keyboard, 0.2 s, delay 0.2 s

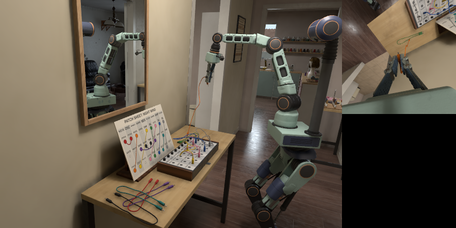R 267 221 1677, -13 99 11, -68 0 -74, 11. Base. Camera 1450, 1 28 96, 100 -3 0

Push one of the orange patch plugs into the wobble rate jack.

> d3 r20 q2 j1 x11
